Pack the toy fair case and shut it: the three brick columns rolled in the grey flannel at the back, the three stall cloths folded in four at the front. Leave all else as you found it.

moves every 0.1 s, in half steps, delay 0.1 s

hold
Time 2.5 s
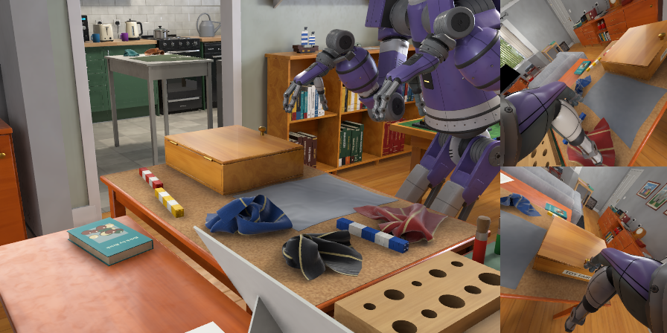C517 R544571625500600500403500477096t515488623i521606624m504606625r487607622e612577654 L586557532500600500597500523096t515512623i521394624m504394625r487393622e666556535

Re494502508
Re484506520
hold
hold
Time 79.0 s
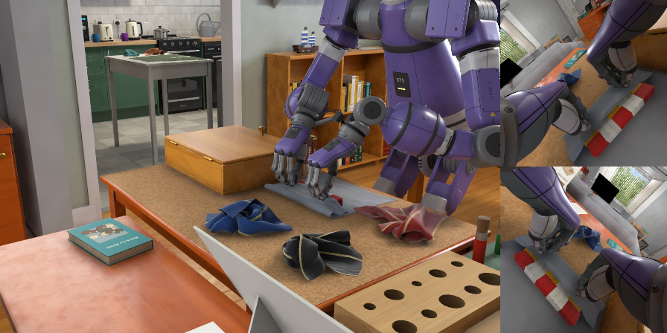C517 R527606555499600500436499423002t515538625i521555626m504555625r487556622e542574648 L542606532498600499595502531002t515462625i521445625m504444625r487444621e638577529

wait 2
R500502500
R500504500i500500499 L500502500t500500499
R500506500t499500499 L500504500
hold
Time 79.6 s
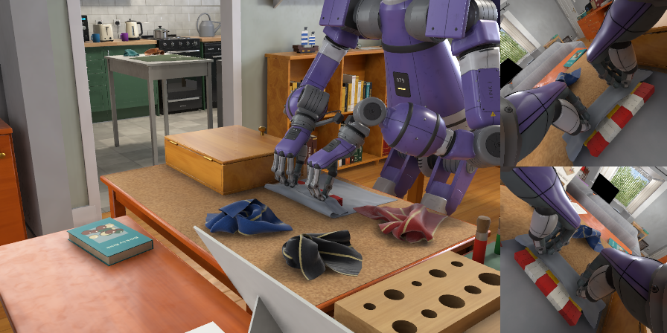C517 R527606555498600499436499424002t515538625i521555625m504555625r487556622e542574648 L542606532498600499595502531002t515462624i521445625m504444625r487444621e639577529

hold
L498504499t500498499i500501499r500504500
Rt500499500i500501500m500499500r500498500 Lt501492498i500504499m500502500r500505500
R500504500t501505499i500498499m500498499r500495500 Lt501486496i499507498m500503499
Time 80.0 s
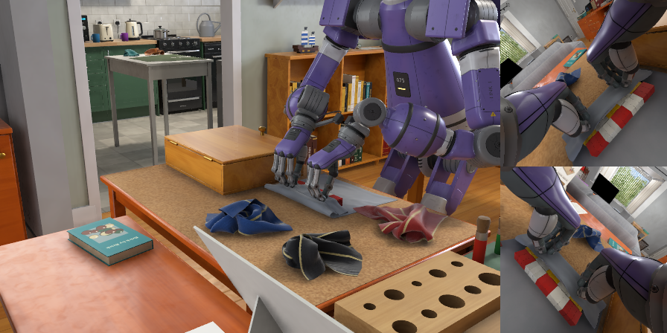C517 R527606555498600499436499424001t515539624i521555625m504555625r487556622e542574648 L542606532498600499595502531000t515461623i521446624m504445625r487446622e638577529

Rt501510497i500495499m500497499 Lt502486495i499507498m500503499
Rt502514495i500493498m500496498 Lt501490496
R500504500r500498500 L501504498t502494498i500505498r500501500
Rt501506498i499496498 Lt501498499i500503499m500501500
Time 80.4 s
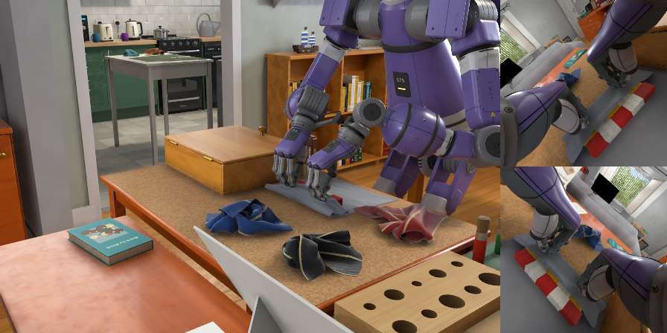C517 R527606555498600499436498424000t515545622i521553624m504552624r487551622e542574648 L542606532498600499595502531000t514455622i521447625m504447624r487449621e639577529

Rt501503499i499497499m500499500 Lt501500500i500502499m500499500
Rt501501500i499498499 Lt501501501i500501500m500499501
Rt501501500i500498500m500500501 Lt501501501
Rt501500500i500499500
Rt501499500m500501500r500499500 Lt501501500r500501500
R502504501t501498501i500501500m500502500r500501500 L502504501t501502500i500499500m500498500r500499500
R502504504t501493501i500506500m500507500r500507500 L504504501t500507501i500494501m500494501r500493501
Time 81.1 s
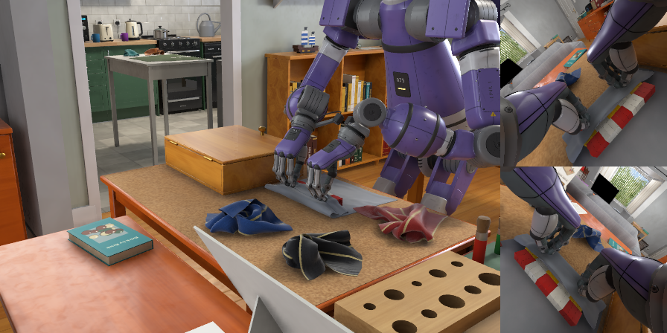C517 R527606555498600499436498424000t514543623i521553625m504553625r487550622e542574648 L542606532498600499595502531000t515458623i521447625m504447625r487450621e639577529

R504504505t501487502i500511501m500511501r500514500 L506504502t500512501i500489501m500489501r500489500
R506504506t501486502i500512501m500511501r500511500 L508504503t500514501i500488501m500489501r500485500
R506504506t500486502i500509501m500508501r500510500 L508504503t500513501i500489501m500490501r500491499
R506506506t500487501i500506500m500505500 L506504502t500511501i500490501m500496500r500494500
